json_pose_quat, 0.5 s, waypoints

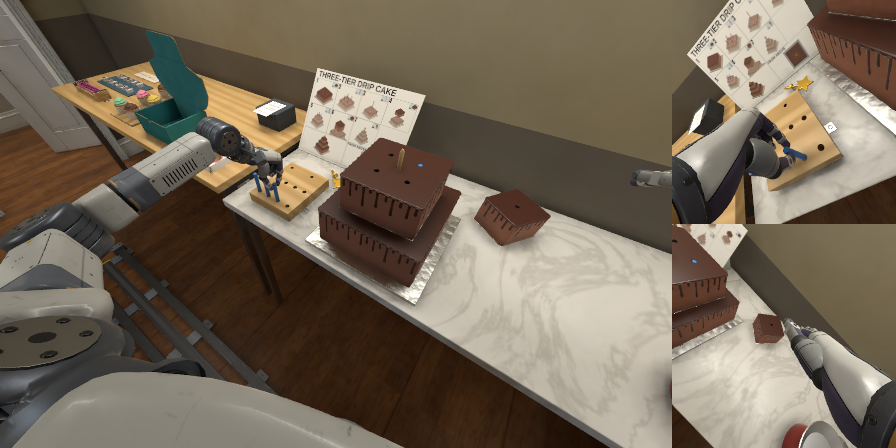R 489 -300 324, -1 5 -100, 100 5 -1, 27, tips 56 104 74, 26 139 102, 4 153 102, -18 145 98, -40 123 85. L 612 415 103, 1 0 -100, -97 25 -1, 3, tips 15 -33 124, 16 -58 126, 6 -44 74, -10 -40 66, -21 -39 60. Base. Camera 123 29 591, 62 24 -74, 36 -93 0
{"right": {"position": [0.489, -0.300, 0.324], "rotation": [0.022, -0.690, -0.723, -0.015], "gripper": 0.027, "thumb": [0.056, 0.104, 0.074], "index": [0.026, 0.139, 0.102], "middle": [0.004, 0.153, 0.102], "ring": [-0.018, 0.145, 0.098], "little": [-0.040, 0.123, 0.085]}, "left": {"position": [0.612, 0.415, 0.103], "rotation": [0.002, -0.614, 0.789, -0.002], "gripper": 0.003, "thumb": [0.015, -0.033, 0.124], "index": [0.016, -0.058, 0.126], "middle": [0.006, -0.044, 0.074], "ring": [-0.010, -0.040, 0.066], "little": [-0.021, -0.039, 0.060]}, "base": [0.000, 0.000, 0.000]}

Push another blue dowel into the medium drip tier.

{"right": {"gripper": 0.028, "index": [0.026, 0.142, 0.098], "ring": [-0.018, 0.145, 0.097]}, "left": {"position": [0.612, 0.415, 0.124], "gripper": 0.000, "thumb": [0.016, -0.040, 0.122], "index": [0.017, -0.051, 0.124], "middle": [0.006, -0.044, 0.071], "ring": [-0.010, -0.040, 0.063], "little": [-0.021, -0.039, 0.057]}}
